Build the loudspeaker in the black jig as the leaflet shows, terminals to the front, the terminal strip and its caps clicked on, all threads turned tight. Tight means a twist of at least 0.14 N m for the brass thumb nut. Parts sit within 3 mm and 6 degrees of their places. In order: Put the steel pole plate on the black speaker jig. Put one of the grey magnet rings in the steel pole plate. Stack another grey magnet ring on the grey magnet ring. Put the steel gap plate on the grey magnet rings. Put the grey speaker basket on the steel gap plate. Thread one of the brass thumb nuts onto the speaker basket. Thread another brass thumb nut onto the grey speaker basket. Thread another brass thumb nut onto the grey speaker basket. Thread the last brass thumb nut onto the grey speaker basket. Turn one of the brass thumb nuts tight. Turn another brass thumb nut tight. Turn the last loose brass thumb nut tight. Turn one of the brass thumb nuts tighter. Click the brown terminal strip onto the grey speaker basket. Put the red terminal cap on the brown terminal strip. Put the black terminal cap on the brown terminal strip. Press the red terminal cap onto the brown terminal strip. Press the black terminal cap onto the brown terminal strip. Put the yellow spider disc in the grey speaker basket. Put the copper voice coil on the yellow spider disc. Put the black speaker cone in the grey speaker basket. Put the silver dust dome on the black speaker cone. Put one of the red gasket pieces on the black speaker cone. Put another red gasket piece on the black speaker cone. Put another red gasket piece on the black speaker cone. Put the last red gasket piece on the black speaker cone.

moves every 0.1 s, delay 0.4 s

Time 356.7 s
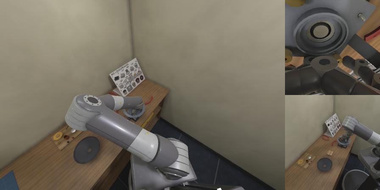C549 R480699393486585551407471523015t500491663i530447560m500530677r470446558e450573298

Rm500499500
Rt500499500
Rt500498501
hold
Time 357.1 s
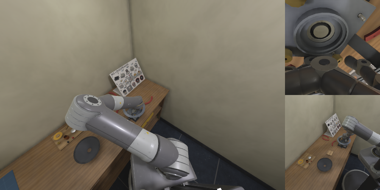C549 R480699393486585551407471523018t500491662i530447560m500532678r470445558e450573298

Rt500499502
Rm500501500
R501500499
R501500497t500501500
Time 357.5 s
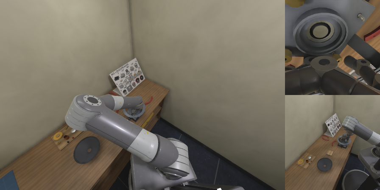C549 R480699393486585551407471523018t500490663i530447560m500531678r470445558e451573298

R502500497
R502500498
R502500499
R502500499
R502500499
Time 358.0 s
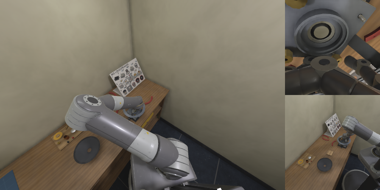C549 R480699392486585551407471523019t500490664i530447560m500532678r470445558e450573297

hold
R500500500
hold
hold
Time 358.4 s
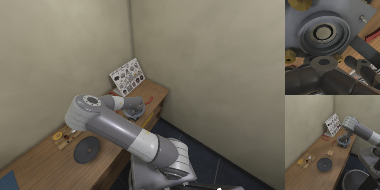C549 R481699392486585551407471522019t500490664i530447560m500532678r470445558e451573297

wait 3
R499493500t500499503
R499485498e505488492
R499477489e508479482
R498470481t500499501e514469473
